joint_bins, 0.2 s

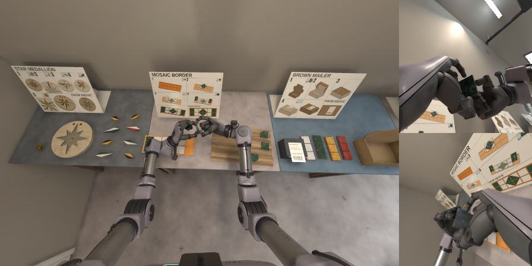R joints 10 -5 94 67 -74 36, 500 1 243, -26 97 0, 90 24 -37, 26, tips 15 19 109, 23 74 110, 5 45 63, -12 43 57, -28 40 51. L joints 13 0 63 133 -74 -94, 504 -1 245, 27 -96 2, -34 -12 -93, 32, tips 15 -14 110, 24 -78 111, 5 -43 74, -11 -40 66, -27 -38 60. Torso joints 613. Base. Head -2 68. Camera 217 -2 881, 37 -1 -93, -3 -100 0

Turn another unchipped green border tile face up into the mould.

128 128 128 128 128 128 29 128 128 128 128 128 128 128 128 128 128 128 128 128 128 128 128 128 128 128 128 128 84 128 128 128 128 129 128 128 128 128 128 128 128 128 128 128 128 128 128 128 128 128
